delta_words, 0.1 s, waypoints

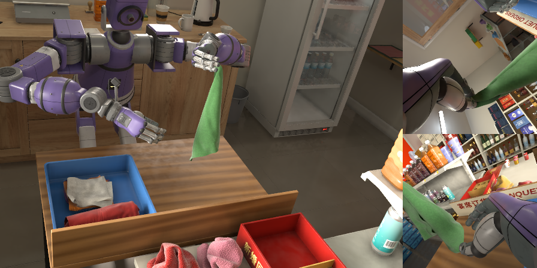R -30 706 1159, 77 44 45, 51 -1 -86, 35, tips 15 22 124, 21 71 125, 4 72 126, -13 72 122. L 123 489 1209, 53 -11 -84, 84 0 54, 0, tips 14 -41 125, 20 -51 126, 4 -46 125, -12 -47 121. Base. Camera 927, 8 52 85, 99 -16 0

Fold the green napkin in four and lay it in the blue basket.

R right 0 tipaway 0 open 1t500499500i500500500m500501500r500500500 L near 1 tipaway 0t503480492i499512495m500504498r500500500 B500499500
